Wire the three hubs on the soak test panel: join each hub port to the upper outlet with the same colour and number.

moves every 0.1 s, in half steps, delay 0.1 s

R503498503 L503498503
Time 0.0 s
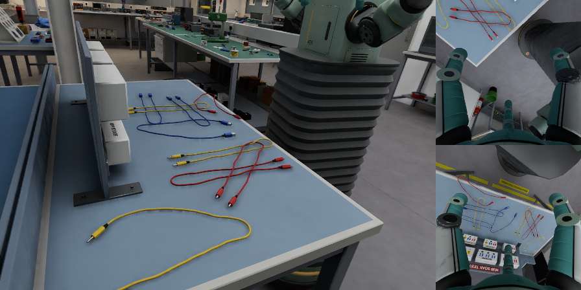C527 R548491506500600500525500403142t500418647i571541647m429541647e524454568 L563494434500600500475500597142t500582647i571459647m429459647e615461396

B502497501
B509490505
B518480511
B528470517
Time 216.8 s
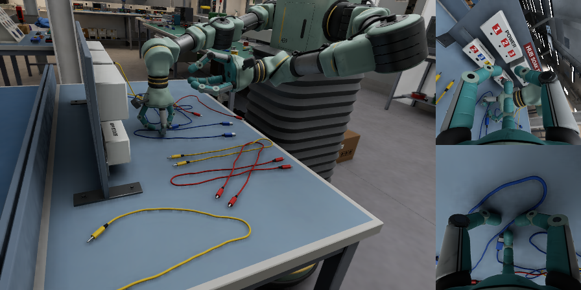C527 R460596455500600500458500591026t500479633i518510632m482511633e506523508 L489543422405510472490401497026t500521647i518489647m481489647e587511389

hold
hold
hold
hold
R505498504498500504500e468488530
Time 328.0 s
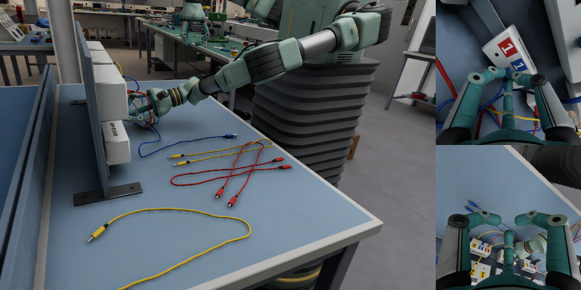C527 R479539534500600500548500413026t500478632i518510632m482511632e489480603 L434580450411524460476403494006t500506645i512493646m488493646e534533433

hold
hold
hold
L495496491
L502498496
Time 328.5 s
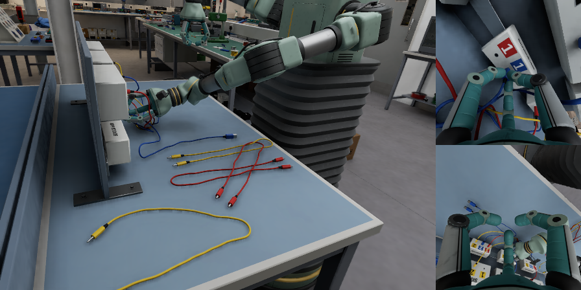C527 R479539534500600500548500413026t500478632i518510632m482511632e489480603 L434580450411524460476403494006t500506644i512493646m488493646e533532434

L504498500
L506498501
L506498501
hold
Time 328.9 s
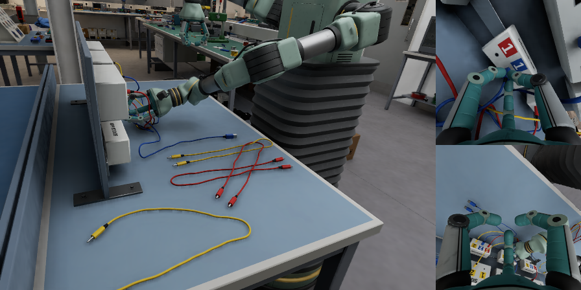C527 R478539534500600500548500413026t500478632i518510632m482511632e489480603 L434580450412524460477403494006t500506645i512493646m488494646e533532434

hold
hold
L504498500
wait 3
Lt500489494i483510489
Lt500495497i488507493m512506493
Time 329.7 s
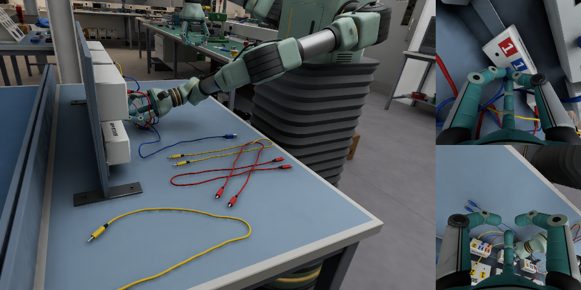C527 R479539534500600500548500412026t500478632i518510632m482511632e489480603 L434580450411523460477403494006t500507645i512494646m488494646e534533433

Lt500506500i498501498m502500498
Lt500513501i505496500m495496500
Lt500513501i506495500m494495500
Li506495501m494495501
Lt500503501i503498501m497498501
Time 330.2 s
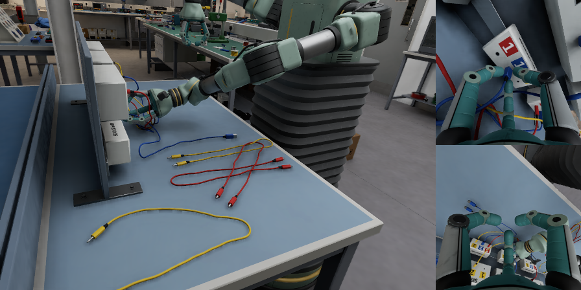C527 R479539534500600500548500413026t500478632i518510632m482511632e489480603 L434581450411524460477403494022t500520646i517491646m483491646e534533433

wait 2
L506496501i499500500m501500500
L510496502
L515496504
L521496507
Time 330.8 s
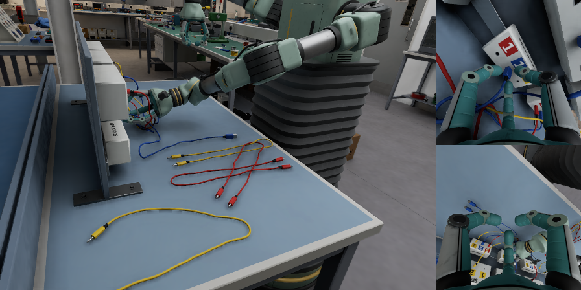C527 R479539534500600500548500412026t500478632i518510632m482511632e489480603 L435580450411523460477403494026t500521647i518489647m482489647e534533433

L538492514
L555482524
L572456531501502503500e515494465
L581428528500504504500
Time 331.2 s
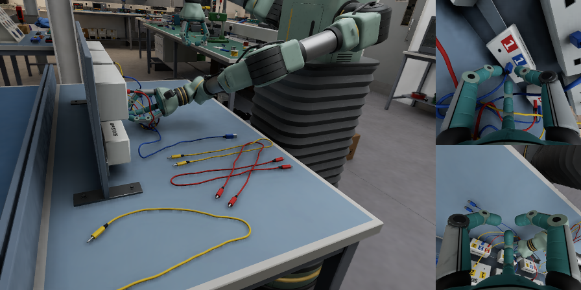C527 R479539534500600500548500413026t500478632i518510632m482511632e489480603 L440580453412524460477403494026t500521647i518489647m482489647e535534430

L588408507499506506500
L594408479499506508500
L593420442499506508500
L590436417499506508500e569460395
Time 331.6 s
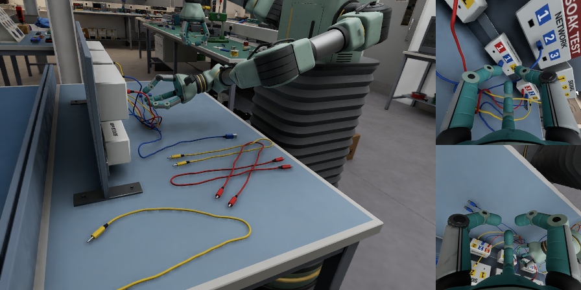C527 R479539534500600500548500413026t500478632i518510632m482511632e489480603 L455567455410521463479402495026t500521647i518489647m482489647e540531419

L588444401499506508500e581452393
L587448398501506509500e590448397
L587448400501506507500
L586448402499506506500
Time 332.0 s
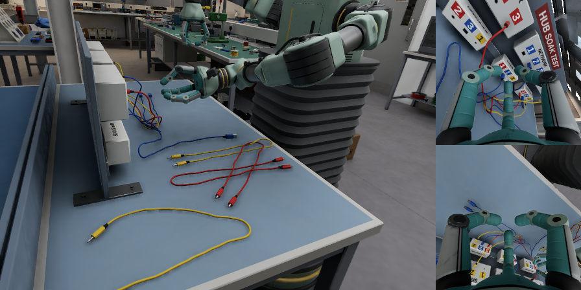C527 R479539534500600500548500413026t500478632i518510632m482511632e489480603 L470556440407517466484401496026t500521647i518489647m482489647e554523401

L585450404499506506500
L582452407499506506500e620444430
L572458418499504506500
L560464432499504506500
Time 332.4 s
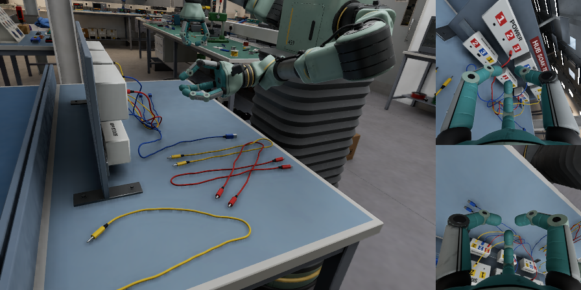C527 R479539534500600500548500413026t500478632i518510632m482511632e489480603 L485548423406513470487401497026t500521647i518489647m482489647e575514385

L542476453
L526484470
L512490488
hold
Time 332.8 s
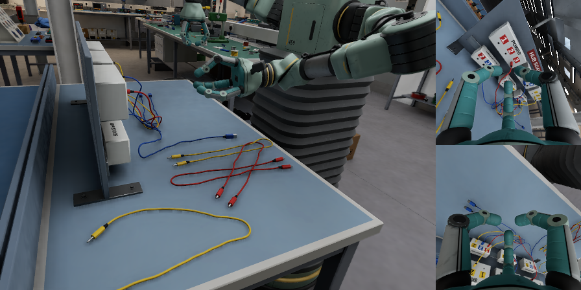C527 R479539534500600500548500412026t500478632i518510632m482511632e489480603 L493543413405511472490401497026t500521647i518489647m482489647e590509380

hold
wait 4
L501498503
hold
hold
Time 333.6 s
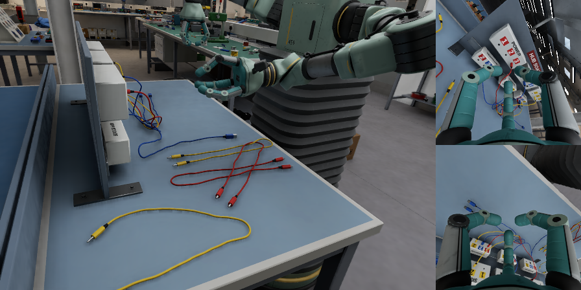C527 R479539534500600500548500413026t500478632i518510632m482511632e489480603 L494542413405511471490401497026t500521647i518489647m482489647e591509379

hold
B500501500
B496509500
B490522500
B484537500
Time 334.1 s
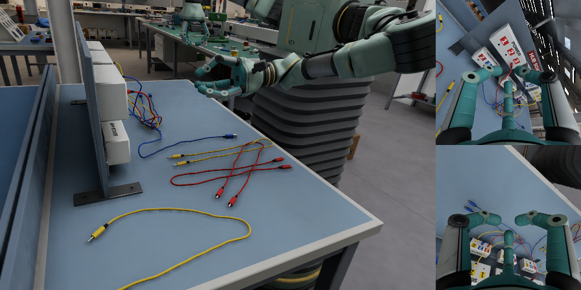C527 R479539534500600500548500413026t500478632i518510632m482511632e490480603 L494543413405511471489401497026t500521647i518489647m482489647e591509379

B480547499
B478551499
B479547499
B483537500
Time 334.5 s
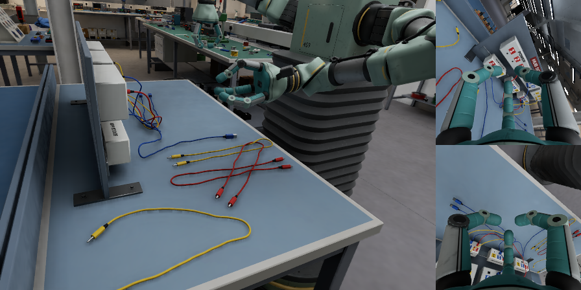C527 R494538521500600501548501412026t500478632i518510632m482511632e503480590 L508543400405511472490401497026t500521647i518489647m482489647e606509366

B490521500
hold
hold
hold
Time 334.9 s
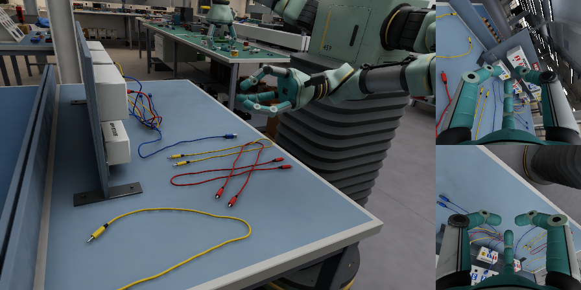C527 R503538513500600501548501412026t500479632i518510632m482511632e513480584 L518542392405510472490401497026t500521647i518489647m482489647e612509359

hold
hold
hold
hold
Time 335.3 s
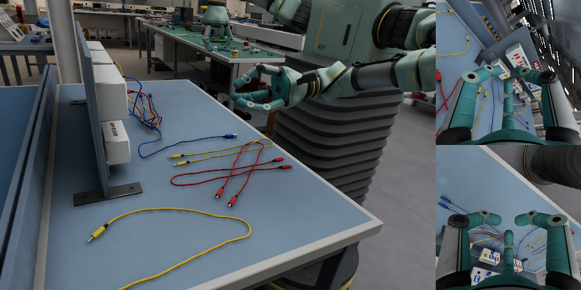C527 R501539515500600500548500412026t500479632i518510632m482511632e512480584 L515543393405511472490401497026t500521647i518489647m482489647e613509359

hold
hold
hold
hold
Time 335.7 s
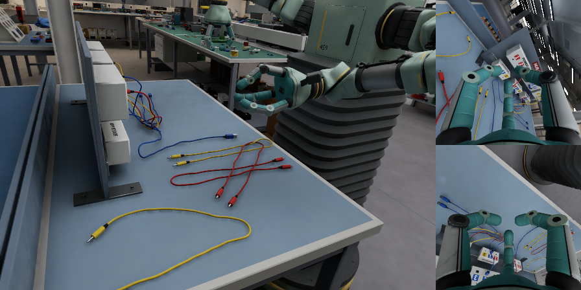C527 R502539514500600500548500412026t500479632i518510632m482511632e512480583 L516543393405511472490401497026t500521647i518489647m482489647e613509359

hold
R508504477500502500500 L506498496
R512512451500506500500 L505498493
R519524415500508500500 L506498492
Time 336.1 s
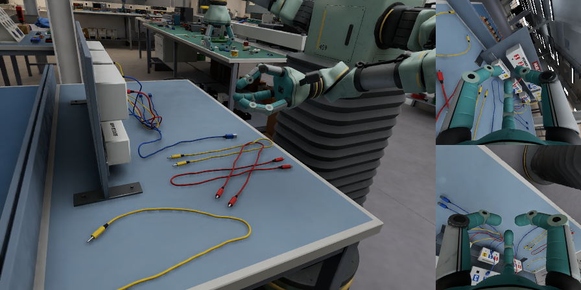C527 R502539513500600500548500412026t500478632i518510632m482511632e512480583 L516542393405511472490401497026t500521647i518489647m482489647e613509359

R523532390500512500500
R526536374500512500500 L504498495
R528538370500514500500
R528536370497514501500
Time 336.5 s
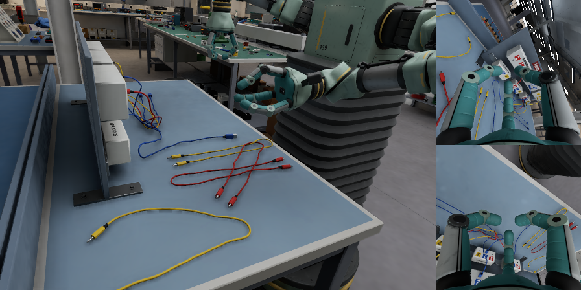C527 R505544496501600501542501409026t500479632i518510632m482511632e505482566 L517543392405511472490401497026t500521647i518489647m482489647e614509359

R529538373497514501500
R529536373497514501500
R527538372497514501500
R525544376497514501500 L501496503
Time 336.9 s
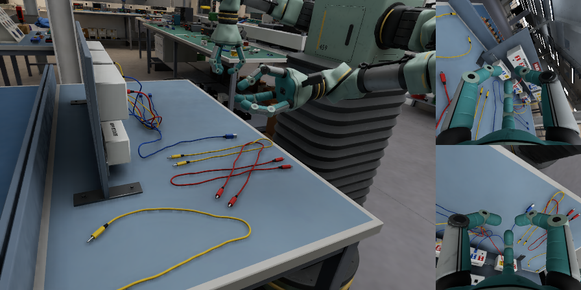C527 R510551473500600501535501406026t500479632i518510632m482511632e502487542 L517543391405511472490401497026t500521647i518489647m482489647e615509359

R526558385500514500500
R519582410500510500500
R513604438
R507614473497502501500
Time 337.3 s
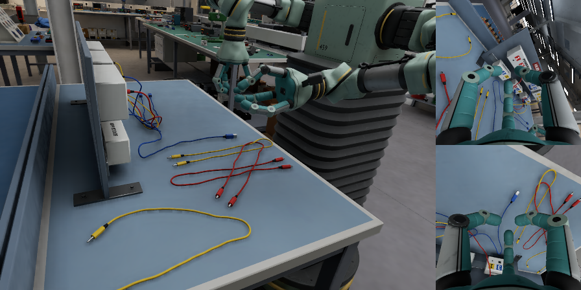C527 R514561452500600501527501404026t500479632i518510632m482511632e504494521 L517543391405511472490401497026t500521647i518489647m482489647e615509359

R503606493
R501580503
R501552503
R503524503
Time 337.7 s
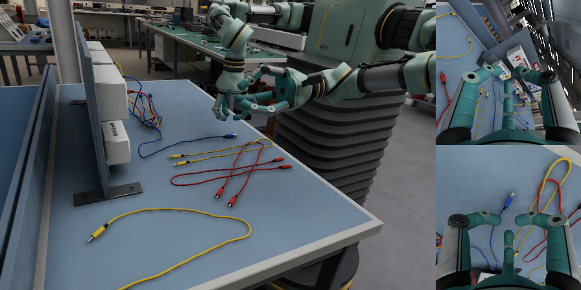C527 R514580448500600500526500403026t500479632i518510632m482511632e505507516 L517543391405511472490401497026t500521647i518489647m482489647e614509359

R501508503
hold
hold
hold
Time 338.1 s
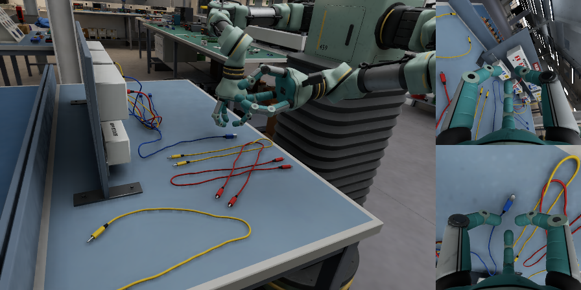C527 R515584448500600500526500403026t500479632i518510632m482511632e505510516 L517543391405511472490401497026t500521647i518489647m482489647e615509359

hold
hold
R502498505
R499498506 L500496504
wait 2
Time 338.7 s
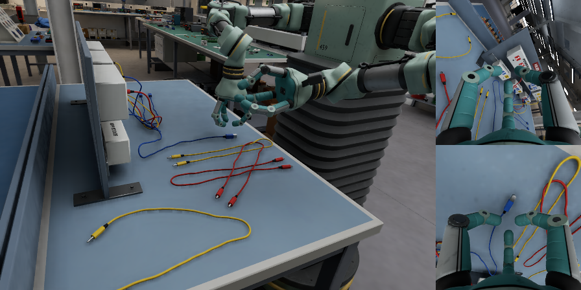C527 R514584448500600500526500403026t500479632i518510632m482511632e505510516 L517543391405511472490401497026t500521647i518489647m482489647e615509359

hold
R507504505e501498498
R514514508
R525532513
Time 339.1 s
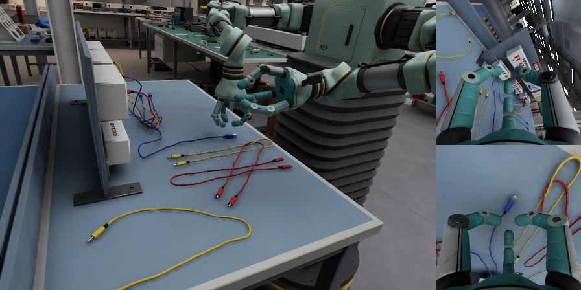C527 R515584449500600500526500403026t500479632i518510632m482511632e505510517 L517542391405511472490401497026t500521647i518489647m482489647e614509359

R532546516500498500500
R529548514
R518538510
R507526505
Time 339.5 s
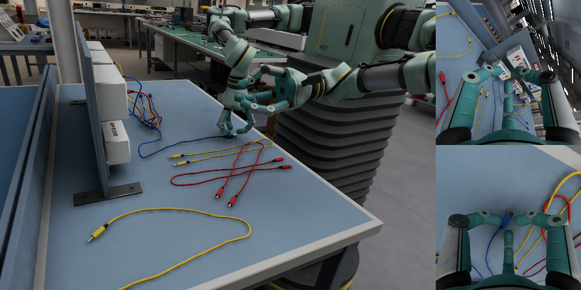C527 R519592451500600500526500404026t500479632i518510632m482511632e505514517 L517542391405511472490401497026t500521647i518489647m482489647e614509359

R503518503
R501512503
R501508503
hold
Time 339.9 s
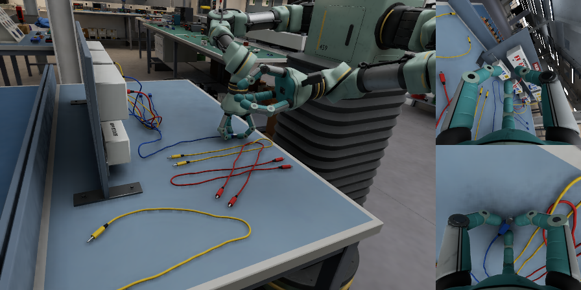C527 R520596451500600500527500404026t500479632i518510632m482511632e506517517 L517542391405511472490401497026t500521647i518489647m482489647e614509359

hold
hold
R501498503t500504500i497498500m503498500
Rt500505500i496498500m504497500
R501500503t500505500i496498500
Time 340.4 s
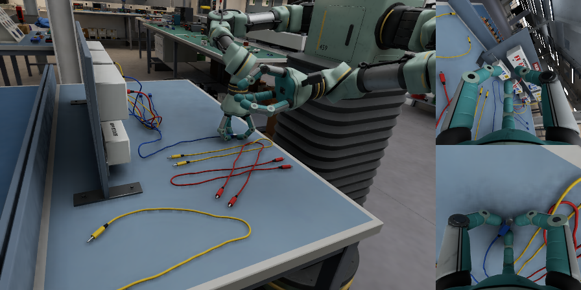C527 R520596451500600500527500404024t500479632i517510632m483511632e506517517 L517542391405511472490401497026t500521647i518489647m482489647e614509359

Rt500504500i496498500m504497500
Rt500499500i496497500m504497500
Ri496497500m499500500
Ri496497500m499500500
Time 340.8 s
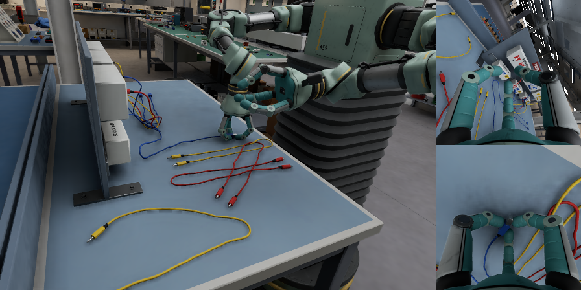C527 R519597451500600500527500404015t500484632i512508632m487508633e506518517 L517542391405511472490401497026t500521647i518489647m482489647e614509359

Ri496497500
Ri500500499m501499500
Rt500504498i497498497m505497497
Rt500507496i493496494m509495494
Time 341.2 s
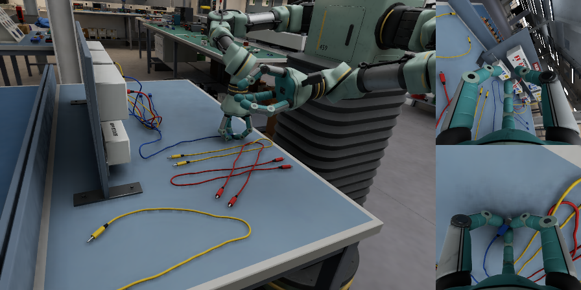C527 R520597451500600500527500404014t500482632i509505633m486508633e506518517 L517542391405511472490401497026t500521647i518489647m482489647e614509359

Rt500508496i491494493m510494493
Rm507495495
Rt500508496i493493495m505494497
R501496503i494493495m503494498
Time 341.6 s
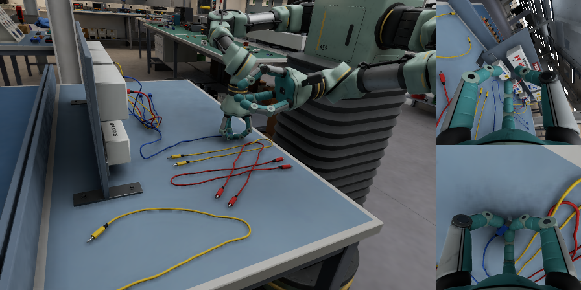C527 R520597451500600500527500404007t500483632i506506631m493507630e506518517 L517542391405511472490401497026t500521647i518489647m482489647e614509359

R501490503t500506497i497494497m500496500
R501480503
R501456503
R501428503m500496498
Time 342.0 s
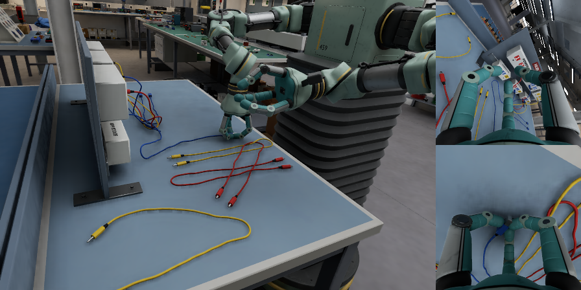C527 R520596451500600500527500404007t500483632i506505631m492506631e506517517 L517542391405511472490401497026t500521647i518489647m482489647e614509359

R501396503
R497376503500498500500
R485378504500486500500
R474392504500472500500t500507496i498493496m500496499
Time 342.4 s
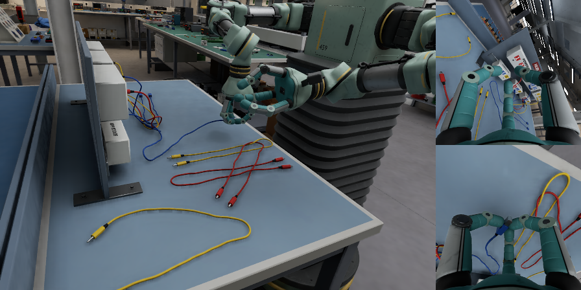C527 R519580451500600500527500404007t500483632i506505631m492506631e504507518 L517542391405511472490401497026t500521647i518489647m482489647e614509359

R467424505499444502500
R468448504499420502500 L500498504
R469468506501404503500
R470472504501398503500t500509495i497492496m500495499
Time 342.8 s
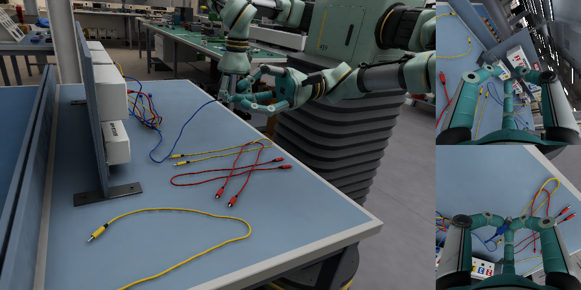C527 R514565451499600500553500415007t500483632i506505631m492506631e504495520 L517542391405511472490401497026t500521647i518489647m482489647e614509359

R465476505500396504500t500509494i496491495m501494498
R463476506500396504500t500510494i496491494m502493497
R458478506502398505500t500509494
R458480506502398505500
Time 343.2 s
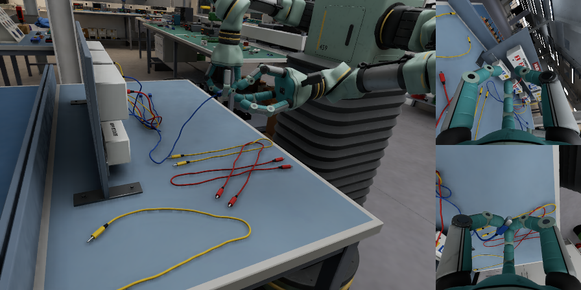C527 R508561451498600499592502462007t500483632i506505631m492506631e505489521 L517543391405511472490401497026t500521647i518489647m482489647e614509359

R458480506504398506500m501493498
R458482506504396506500 L500496504
R458480506504396506500 L496496520
R456480505505396504500 L491496542
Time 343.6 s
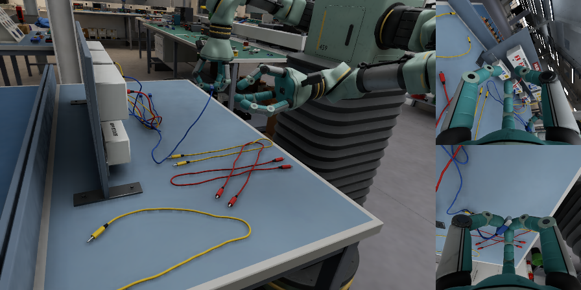C527 R500558452495600499597505523007t500483632i506505631m492506631e506485522 L517543391405511472490401497026t500521647i518489647m482489647e614509359

R457480508505396504500 L479498578499500502500
R456480507505398504500 L471498607e391538545
R457480508507398505500 L464498628e374550561
R456480507507398505500 L464496635e372554575
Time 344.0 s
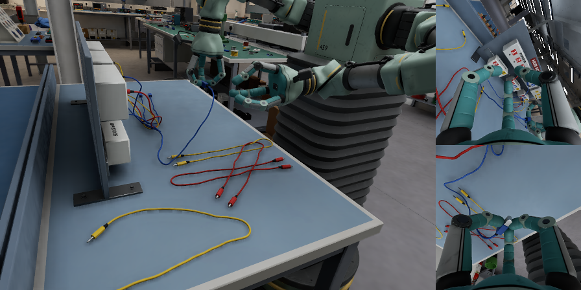C527 R493555452494600498565506576007t500483632i506505631m492506631e506482522 L513543402405510472490401497026t500521647i518489647m482489647e603513363

R458480506506398507500i497490494m500493498 L463496637e378562587
R462480503507402505500 L464496635e386564597
R468482504507414505500 L465496633499500502500e397564604
R474486504507428505500 L467496627e410560607
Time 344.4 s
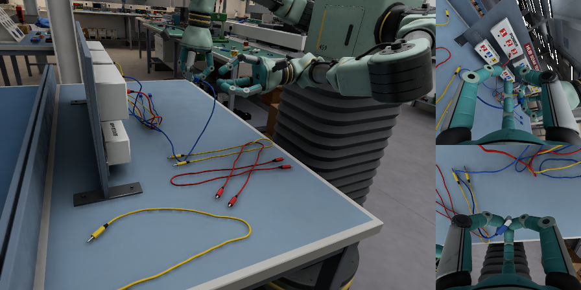C527 R484552453492600497510503599007t500483632i506505631m492506631e507480522 L506542425405510472490401497026t500521647i518489647m482489647e582523377

R483490504503450503500 L471498612e427548599
R488492503501466503500 L475496594e445534583
L483498565e463520560
L491496542499500502500e477508538
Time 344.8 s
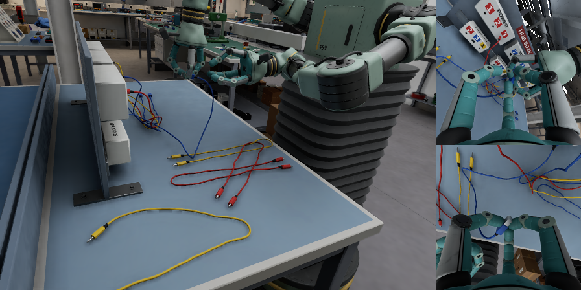C527 R480550453491600497474501597007t500483632i506505631m492506631e507479521 L500542446405510471491400497026t500521647i518489647m482489647e568533394

L498498519
hold
hold
Rt500510493m499493499
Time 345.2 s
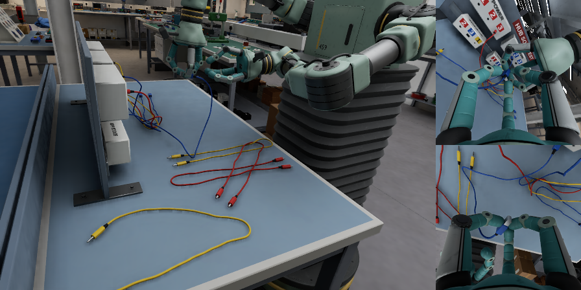C527 R480550453490599497471500596007t500483632i506505631m492506631e507479522 L499542451405509471492400498026t500521647i518489647m482489647e565535399

L502496501
hold
hold
hold
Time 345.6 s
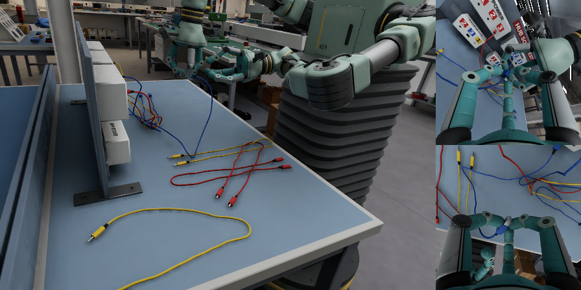C527 R480550453490599497472500596007t500483632i506504631m492506631e507479522 L499542451405509471492400498026t500521647i518489647m482489647e565535399

hold
R504498500 L504498500
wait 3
L496502509499502502500
Ri497491495 L488508519497504503500
L477520523496508505500
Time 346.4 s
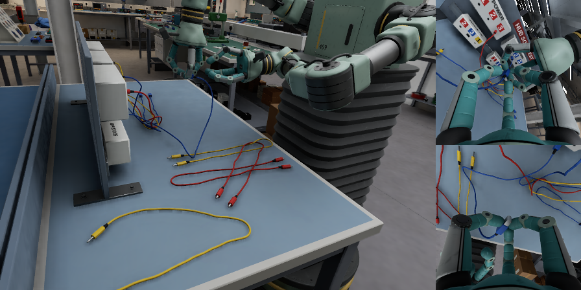C527 R480550453490599497472500596007t500483632i506504631m492506631e507479521 L499543451405509471492400498026t500521647i518489647m482489647e565535399

L468530519493510506500
L464530508496510505500
L463520499497506503500
L467508495499504502500
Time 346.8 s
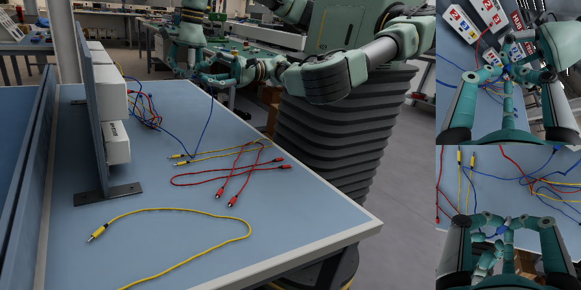C527 R480550453490599497472500596007t500483632i506504631m492506631e507479521 L493547454403505476495400501026t500521647i518489647m482489647e563532401

L472500494
L480496496
L487496499
hold
